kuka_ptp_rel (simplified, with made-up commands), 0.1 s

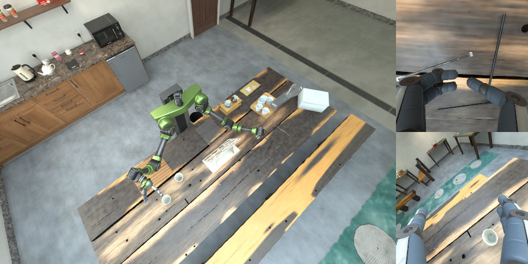R joints 58 71 87 79 -95 107, 577 -657 531, 84 -20 -51, -42 -83 -37, 126, tips 0 -75 146, 12 74 147, -12 74 147. L joints 26 54 57 -34 -89 -124, 678 580 68, 0 0 -100, 3 100 0, 15, tips 0 16 129, 12 -15 131, -12 -15 131. Torso joints 438. Base. Camera 947 -409 1850, -39 24 -89, 62 78 -6

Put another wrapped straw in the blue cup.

R: PTP_REL {A1 0.00, A2 0.02, A3 -0.05, A4 0.00, A5 0.01, A6 -0.03}
L: PTP_REL {A1 -0.04, A2 0.13, A3 -0.74, A4 -0.03, A5 0.48, A6 0.38}
L: GRIP(14.1)
